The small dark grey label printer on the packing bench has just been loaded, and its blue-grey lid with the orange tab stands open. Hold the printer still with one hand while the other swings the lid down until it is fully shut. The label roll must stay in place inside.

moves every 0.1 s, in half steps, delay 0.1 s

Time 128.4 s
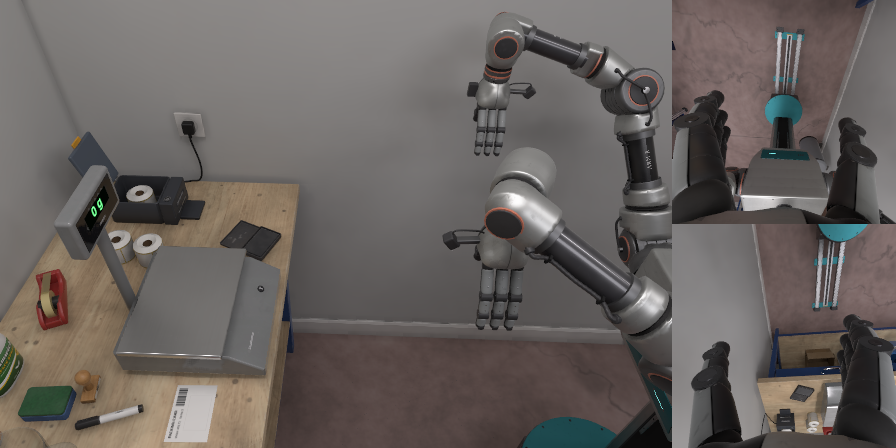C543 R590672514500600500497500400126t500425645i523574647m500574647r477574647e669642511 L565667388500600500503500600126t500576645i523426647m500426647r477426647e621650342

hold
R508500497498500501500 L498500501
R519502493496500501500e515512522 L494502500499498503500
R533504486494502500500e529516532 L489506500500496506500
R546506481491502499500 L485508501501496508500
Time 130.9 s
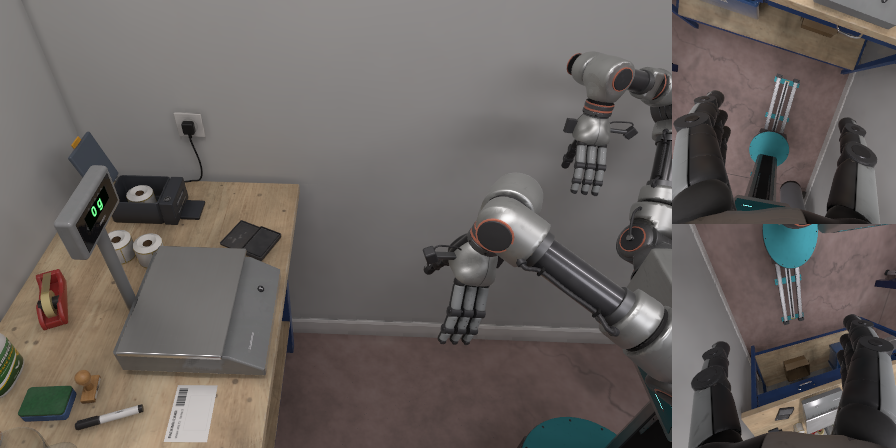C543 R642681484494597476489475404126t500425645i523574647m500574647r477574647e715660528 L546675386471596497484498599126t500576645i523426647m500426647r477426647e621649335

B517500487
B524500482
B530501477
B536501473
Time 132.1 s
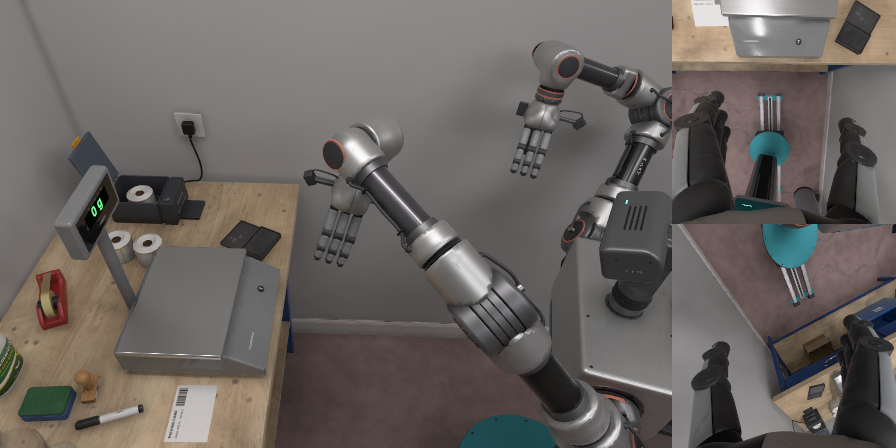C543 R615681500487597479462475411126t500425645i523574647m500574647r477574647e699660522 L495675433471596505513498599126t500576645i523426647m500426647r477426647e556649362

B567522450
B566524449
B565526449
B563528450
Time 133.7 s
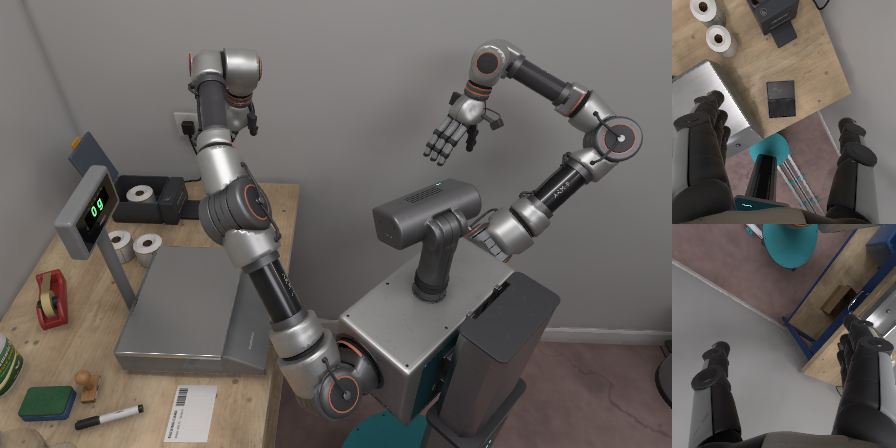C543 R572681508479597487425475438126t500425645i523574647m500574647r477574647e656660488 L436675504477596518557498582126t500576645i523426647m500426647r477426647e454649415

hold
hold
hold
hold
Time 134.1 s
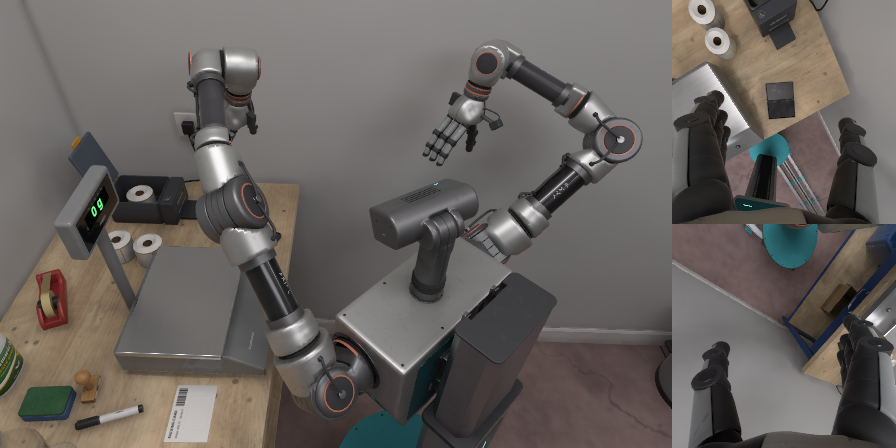C543 R572681508479597487425475439126t500425645i523574647m500574647r477574647e655660487 L436675504477596518558498582126t500576645i523426647m500426647r477426647e453649416

hold
hold
hold
hold
hold
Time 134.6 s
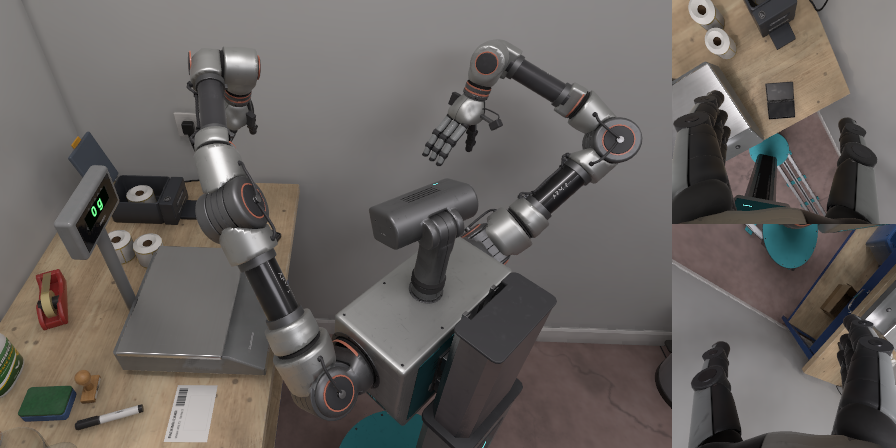C543 R572681508479597487425475439126t500425645i523574647m500574647r477574647e655660487 L435675505477596518558498582126t500576645i523426647m500426647r477426647e453649416

hold
Rt500499499i500501499m500501499r500501499
Rt500493496i500508496m500508496r500508496
Rt500483490i500517491m500517491r500518491
Rt500477483i500524485m500524485r500524485
Rt500479483i500521485m500521485r500521485
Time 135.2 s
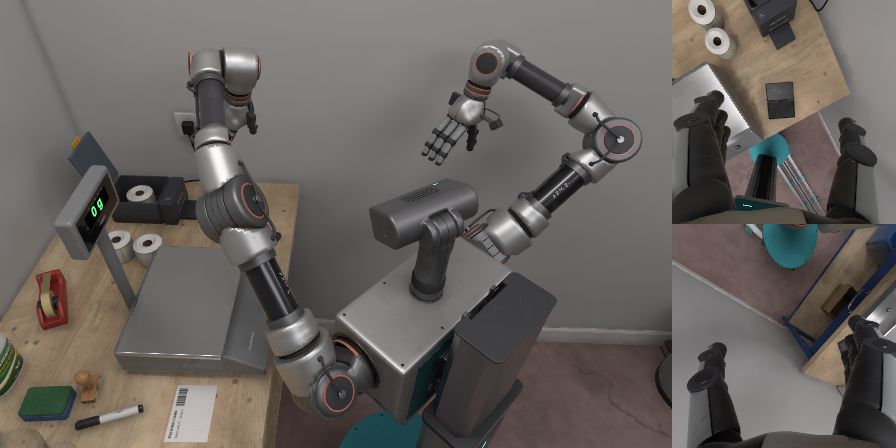C543 R572681508479597487425475439126t500419642i523581643m500581643r477582643e655660487 L435675505477596518558498582126t500576645i523426647m500426647r477426647e453649416

hold
Rr500506495
hold
hold
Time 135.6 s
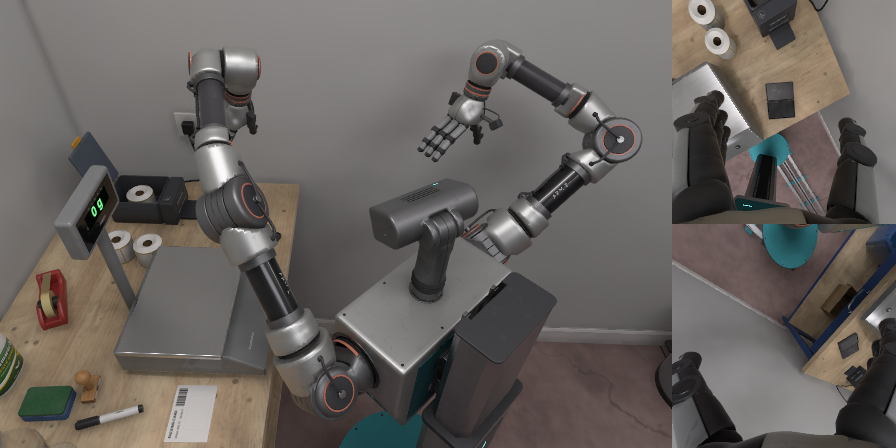C543 R572681508479597487425475439126t500399626i523600630m500600630r477602629e655660487 L435675505477596518558498582126t500576645i523426647m500426647r477426647e453649416

R498506501497502503500t500504504i500495503m500495503r500494503 L497502503501498502500t500495500i500505500m500505500r500505500
R496512501494504506500t500510509i500494503m500494503r500488507 L493504505503498503500t500490500i500510500m500510500r500510500
R494518500489504510500i500494503m500494503r500494503 L488506509504496505500t500488500i500512500m500512500r500512500
R489524500484506514500t500505504i500495503m500495503r500495503 L483508512505494507500t500490500i500511500m500511500r500511500
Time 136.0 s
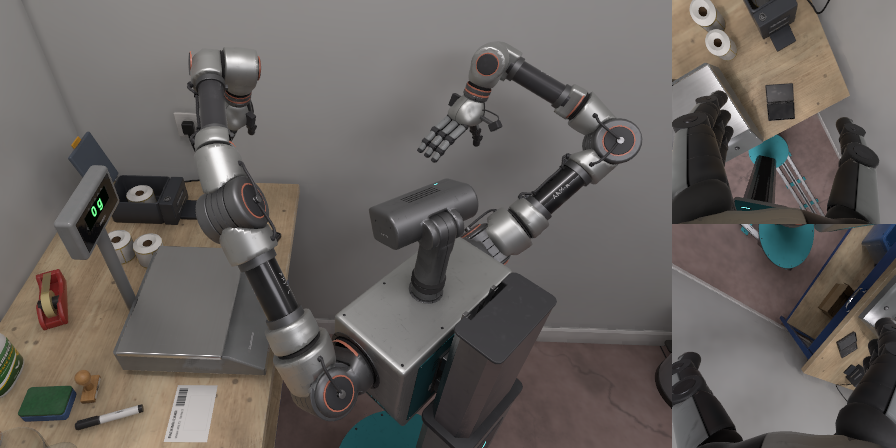C543 R572683508476596485425472441126t500401628i523596633m500596633r477595633e656662488 L435675505476595519557498582121t500571645i523432647m500432647r477432647e452649416

R483530500479508518500i500498501m500498501r500498501 L478512516507492508500t500492500i500511500m500511500r500511500e488508502
R478532499474510522500t500508505i500495503m500495503r500494504 L473512518510492511500t500494500i500510500m500510500r500510500e487508498
R474534499472512523500t500501501i500499501m500499501r500499501 L469512520511492513500t500494500i500504500m500504500r500504500
R473532497471510521500t500507504i500496502m500496502r500496502 L471512519510490511500t500494500i500504500m500504500r500504500
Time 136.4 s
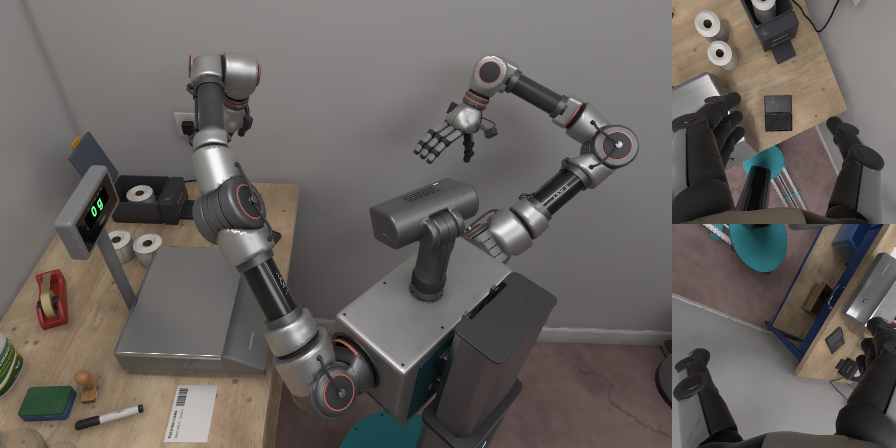C543 R568689507462588473426453451126t500407633i523591635m500591635r477590636e661671494 L430678509469592523553497585097t500560646i523446647m500446647r477446647e451651416

R470530500473510520500t500499500i500501500m500501500r500501500 L473512518512490510500t500498500i500501500m500501500r500501500
R465530502474510522500t500503502i500498501m500498501r500498501 L471514519513492512500t500492501i500507500m500507500r500507500e485506501
R460530502471510521500t500507504i500496502m500496502r500496502 L469514520511492513500t500499499i500501500m500501500r500501500e486510503
R458528502471512521500t500498499i500501500m500501500r500501500 L467514521511490513500t500496500i500501500m500501500r500501500
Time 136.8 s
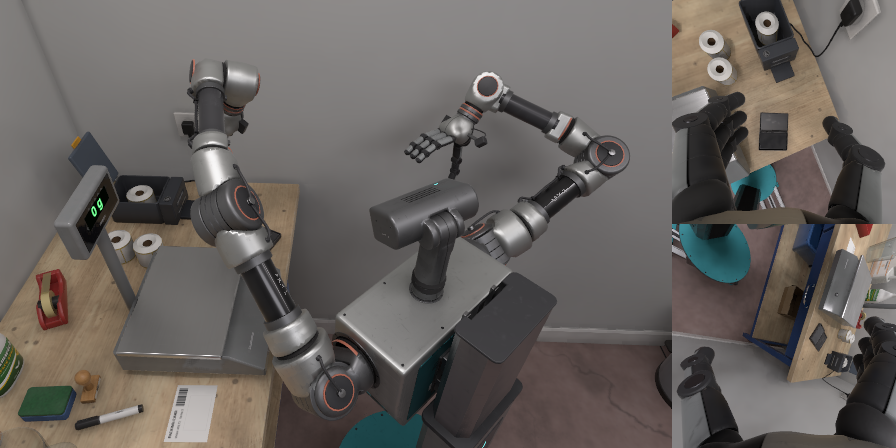C543 R561695507446574459432433469126t500410636i523589636m500589636r477589637e664685502 L423680513459587528547494588088t500555646i523449647m500449647r477449647e449652416

R457526505471512521500i500502499m500502499r500503499 L466514519513490512500t500486499i500506500m500506500r500506500
R455526506471510521500 L468514518513492512500t500500499i500500499m500500499r500500499
R451526507473510518500r500501499 L468514518513492512500t500502499i500498500m500498500r500498500
R448524510473512518500 L466514519511492513500e488512502
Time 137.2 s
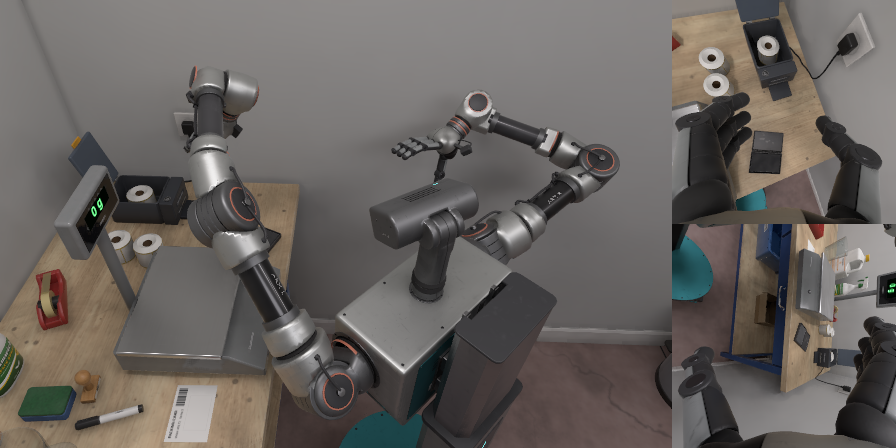C543 R551701507433553449442419491126t500410635i523590636m500590636r477590637e664695507 L415683517449580532541490591075t500547646i523454647m500454647r477454647e448653417

R447524513471512519500 L464514517511494513500e486514503
R446524515471512519500 L466516517513494512500
R445526518472514517500 L466516517513494512500
R442526521472514517500 L466514517513494512500
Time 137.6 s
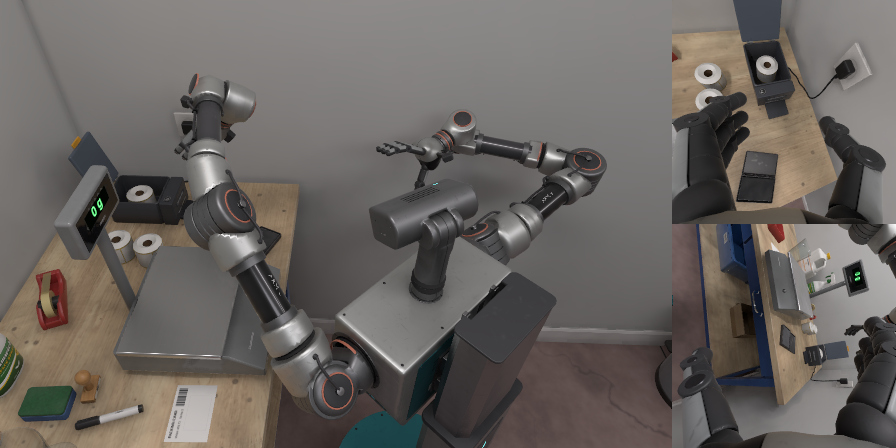C543 R538706510422531445454412515126t500409635i523590636m500590636r477590636e661703513 L407687521440572536537485592084t500552645i523450647m500450647r477450647e446656418

R436526523471514515500 L465516515514494514500e485514505
R430526525471514515500 L463516516514494514500
R424526526471514513500 L459516515513494512500
R422526526470514511500 L461516514513494512500e489516506
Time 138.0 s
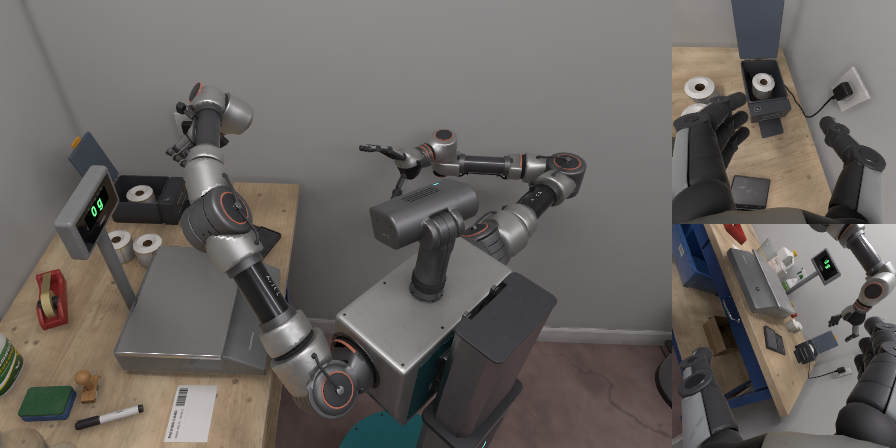C543 R524711515415510449467414538126t500409635i523590636m500590636r477590636e655713522 L399690525432561540535480592084t500552645i523450647m500450647r477450647e443659419

R416526526470516511500 L461516514514496514500e482520504
R410524527469516509500 L458516513514496516500e484518504
R405524526470516505500 L455516512514496514500e484520504
R403522527471518502500 L457516509514498514500e484520504
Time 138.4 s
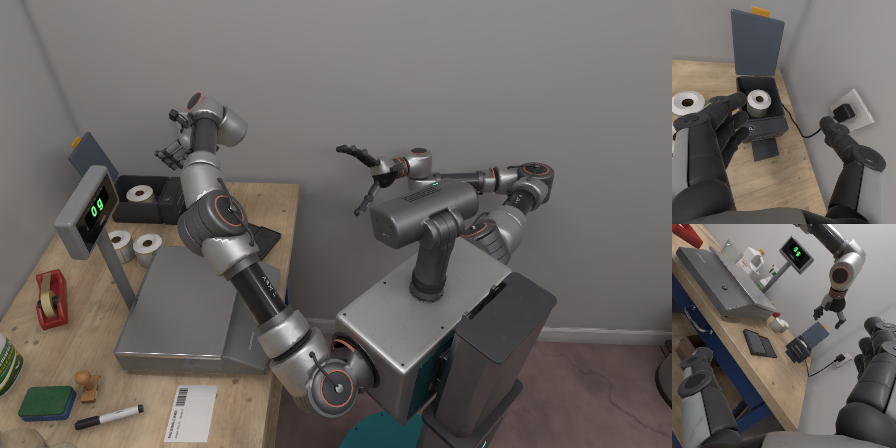C543 R505716521410492457478424561126t500409635i523590636m500590636r477590636e641729533 L390693528424550543534474590084t500552645i523450647m500450647r477450647e440663421

R401520526473518501500 L458516509514498514500e486520503
R400516524472516500500 L458514509511498513500e484524504
R400514524473516497500 L458514507511500513500e482524502
R399514522475516494500 L459516504511500513500e484520502
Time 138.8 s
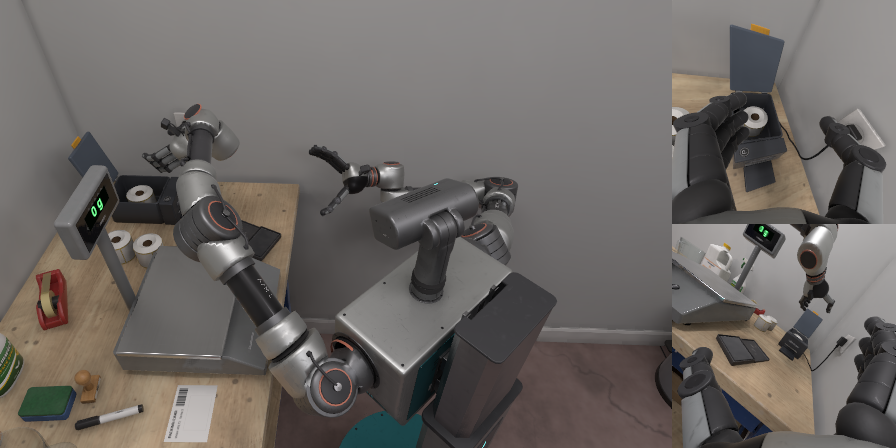C543 R483721526406484470485439578126t500409635i523590636m500590636r477590636e621747539 L380696531419538545535469588084t500552645i523450647m500450647r477450647e437668422

R398512518476516492500 L460514502509500514500
R398508518477516489500 L460512502509500514500e485520501
R398508518478514487500 L460514502509502512500e480526499
R395508517478514487500 L460514500509502512500e482524498
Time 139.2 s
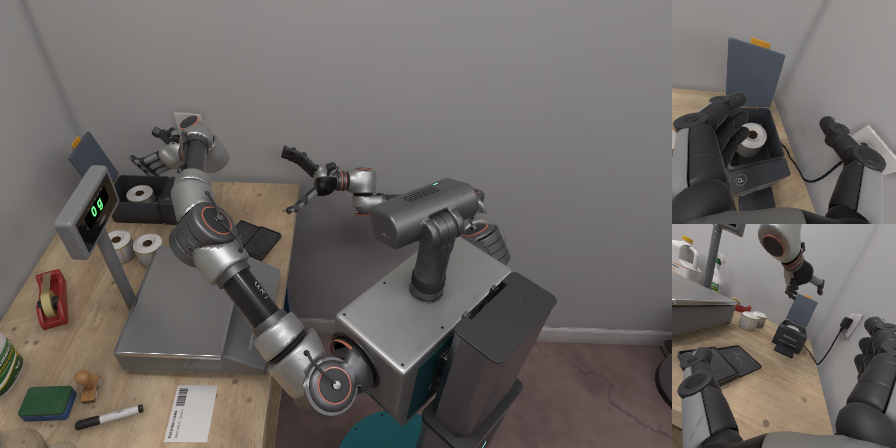C543 R461724530403485483491456589126t500409635i523590636m500590636r477590636e599757541 L371699531416526548538466586084t500552645i523450647m500450647r477450647e433672422

R395506515479514484500 L459514498507502512500
R397504514481514482500 L461512497507502512500
R398506512481514482500 L462512495507502512500
R399506514481514482500 L461512493505504513500
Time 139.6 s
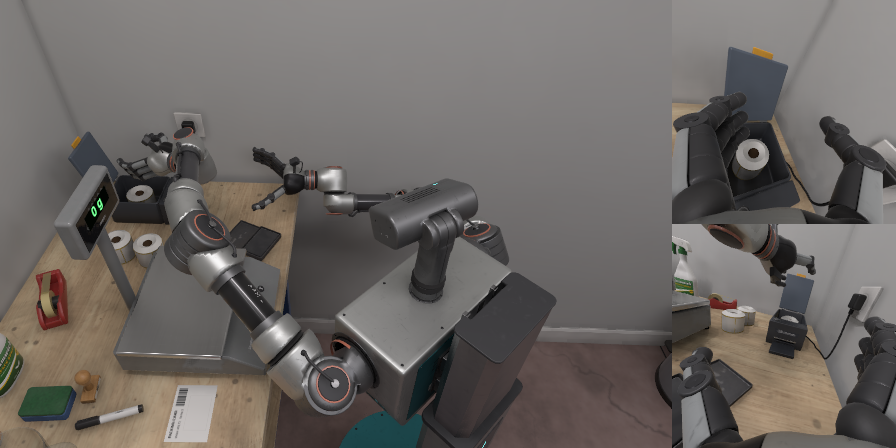C543 R437726533400495493494471596126t500409635i523590636m500590636r477590636e575757541 L362702531415516550543465584084t500552645i523450647m500450647r477450647e430677422

R406506511481512482500 L464510494504504511500
R418506509483512483500 L468510493504502511500
R432506506486510484500 L474508493503502509500
R444504505489508487500 L479506495501502508500
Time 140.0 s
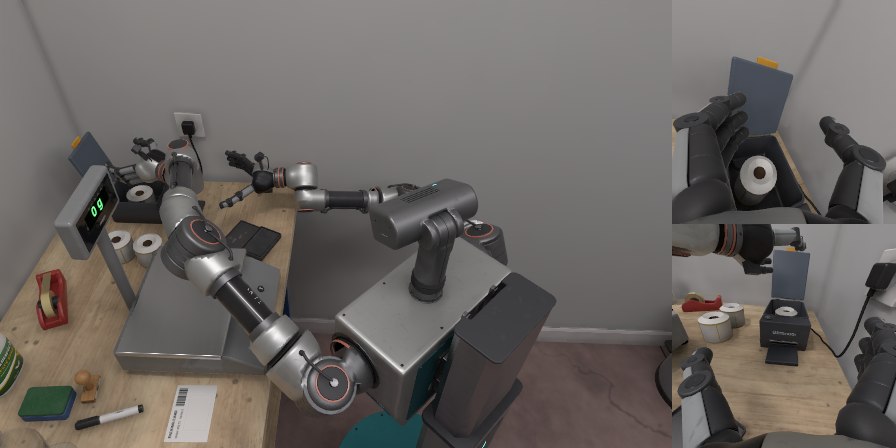C543 R416729534400509500499486599126t500409635i523590636m500590636r477590636e555751537 L354704530415507553548467581084t500552645i523450647m500450647r477450647e428681422

R457500505492508490500 L482506496500502506500
R470500505495506491500 L486506497501502504500
R480500503495504493500
R489498500 L497502499501502502500
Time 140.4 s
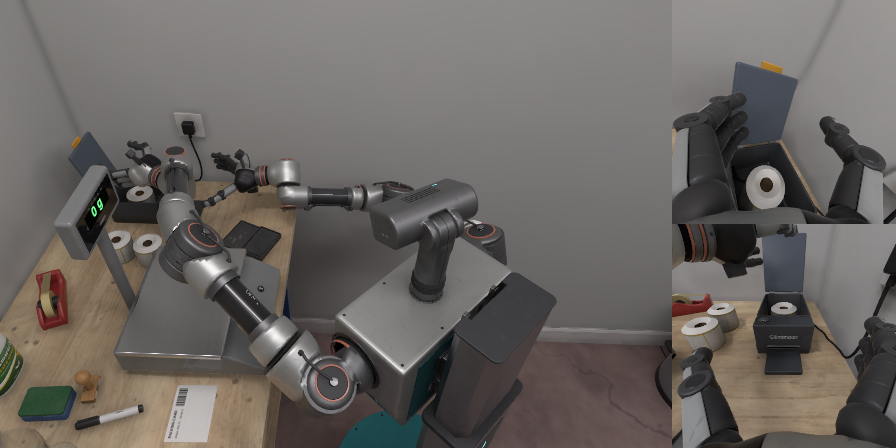C543 R406730535402517504502492600126t500409635i523590636m500590636r477590636e544747534 L349705529416503554550468580084t500552645i523450647m500450647r477450647e426683421

R496500501
R498500501500502500500
hold
R500500500
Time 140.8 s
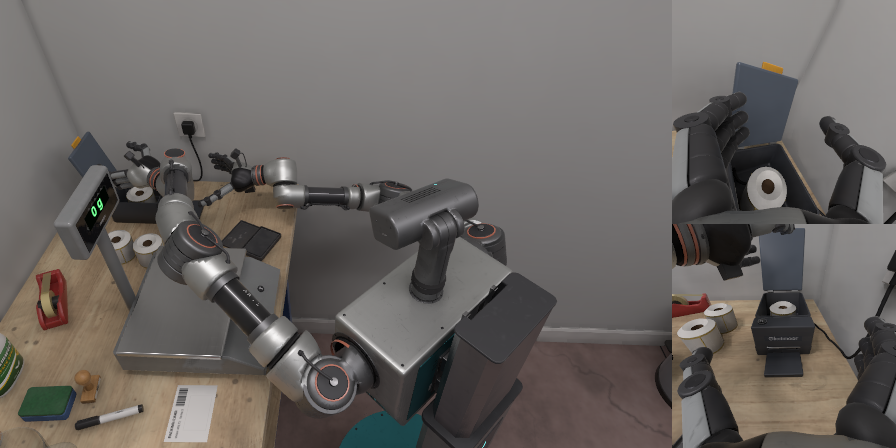C543 R404730535402519505504493600126t500409635i523590636m500590636r477590636e542746533 L349706529416502555551468580084t500552645i523450647m500450647r477450647e426683421

L498500501t500496500i500502500m500502500r500502500
R492504501497500499500 L490502497499500503500t500495500i500504500m500504500r500504500
R480508503496500495500 L481508494497500503500t500494500i500504500
R470512505497500491500e477468496 L466516489497500503500i500504500m500504500r500504500
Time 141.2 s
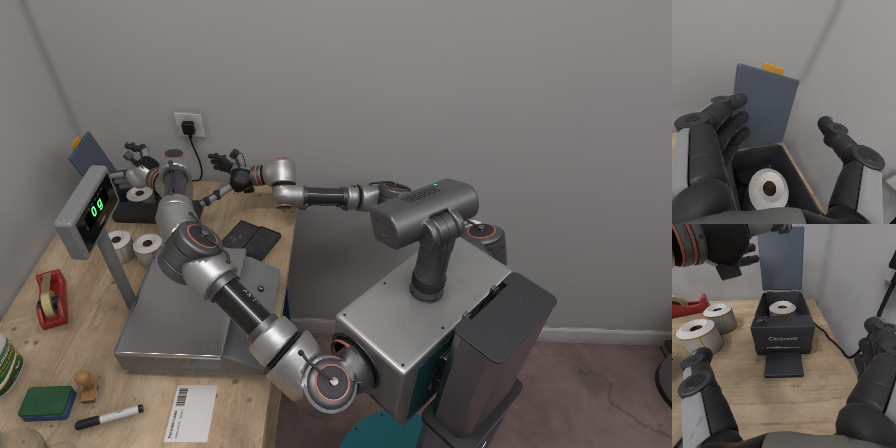C543 R403730535402519505504495600126t500409635i523590636m500590636r477590636e542746533 L348706528416501555552470580079t500549645i523452647m500452647r477452647e426683421

R462516507496500489500e469460492 L454522485498498505500t500495500i500505500m500505500r500505500
R460518506493502488500 L448524481496498506500t500499500
R461520504495502487500 L446524479495500504500t500496500i500505500m500505500r500505500
R462518501496502489500 L449524482497502503500t500496500i500505500m500505500r500505500
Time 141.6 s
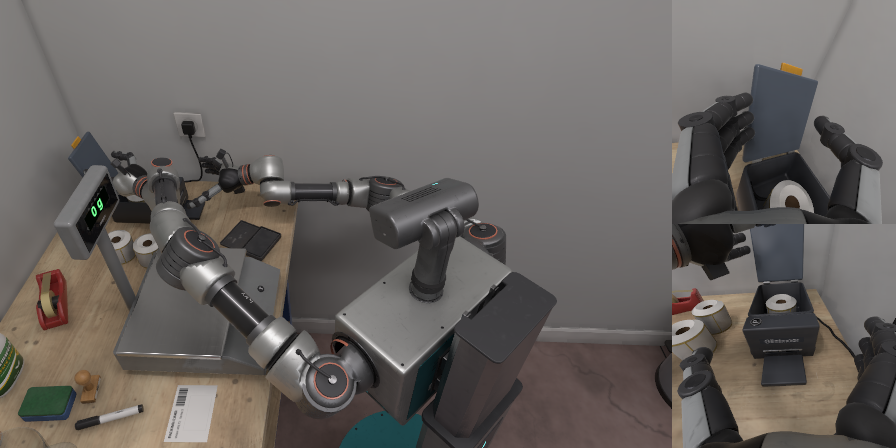C543 R395734536404528504504498600126t500409635i523590636m500590636r477590636e535739530 L337710525416500554552474581071t500545645i523457647m500457647r477457647e424688421

R462520501496502489500t500504503i500498502m500498502r500497502 L453522487499506503500t500495500i500505500m500505500r500505500
R465520502498502488500t500506504i500496503m500496503r500495503 L463524498498510501500t500495500i500505500m500505500r500505500
R467524502500502487500i500495504m500495504r500495504 L472524506497512499500t500495500i500505500m500505500r500505500
R468524501500504487500t500501501i500498501m500498501r500499501 L486522514497514499500t500495500
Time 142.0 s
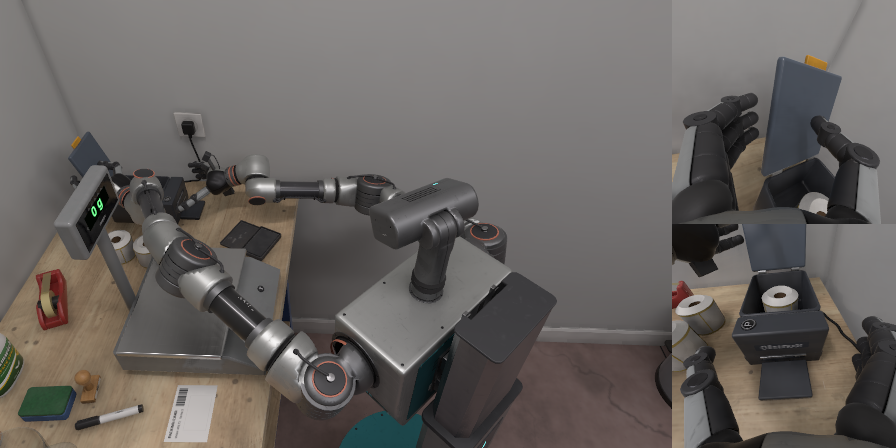C543 R387739537407536504505500600126t500412637i523587638m500587638r477587638e526733525 L328716523419500559557476579060t500540645i523463647m500463647r477463647e421695422

R470524500500504489500t500504502i500498501m500498501r500499500 L495522517497514499500t500498500i500501500m500501500r500501500
R475522501501504491500t500501501i500498501m500498501r500498501 L499520515499510498500t500494499i500504499m500504499r500504499
R482518502499504492500t500504502 L503518514499506498500t500499500i500501500m500501500r500501500
R488514502500504494500t500508504i500496502m500496502r500496502 L504514511498504501500t500494499i500504499m500504499r500504499
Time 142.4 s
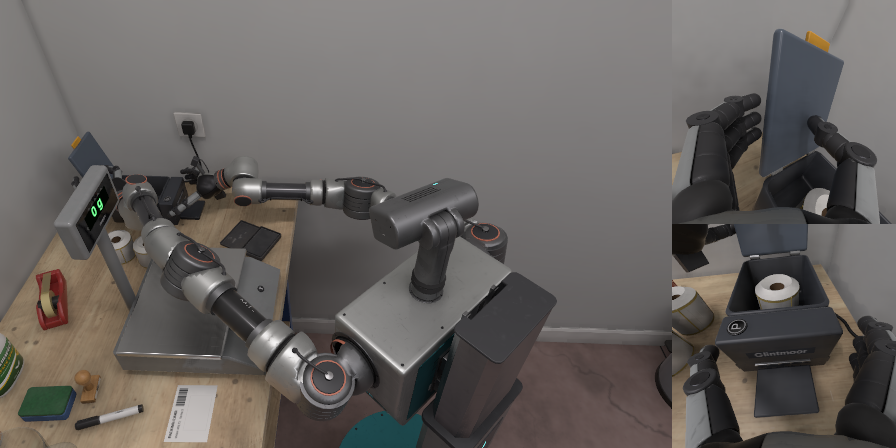C543 R380745537410543506507500600126t500414639i523585640m500585640r477585639e517729516 L327720527424502565563476574052t500536645i523466646m500466646r477466646e422701424

R494508500t500513506i500494503m500494503r500493503 L505510507t500500501i500499500m500499500r500499500
R497504497t500499500i500501500m500501500r500501500 L501504504500502500500m500499500
Rt500494497i500502499m500502499r500502499
Rt500492496r500503499 Lt500501500
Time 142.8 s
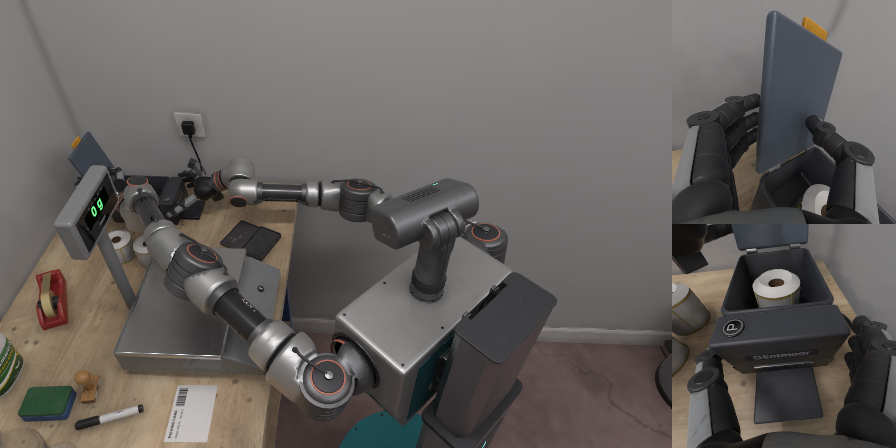C543 R379746536411545507508500600126t500419642i523582641m500582641r477582641e514728513 L328722528425502567564477573051t500535645i523467646m500467646r477466646e422703426

Rt500500501i500498501m500498501r500500501
Rt500509505i500492505m500492505r500494505
Rt500515506i500490506m500490506r500489506
R501500502t500506503i500490505m500490505r500486505
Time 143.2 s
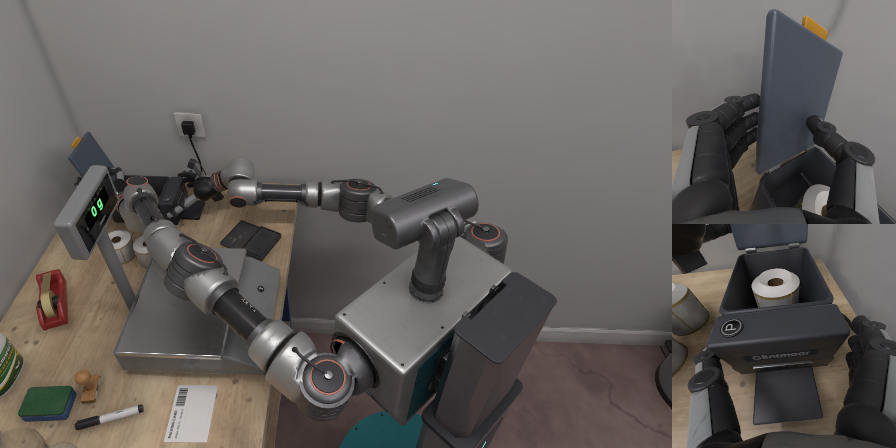C543 R379746536411545507508500600126t500418642i523579643m500579643r477581643e514728513 L328722528426502567564477573052t500536645i523466646m500466646r477466646e423703426

Rt500498499i500489502m500489502r500486502
Rt500495497i500502499m500489500r500489500 L501502502
Rt500501500i500499501m500499500r500501500
Rt500510504i500496502m500502501r500501501
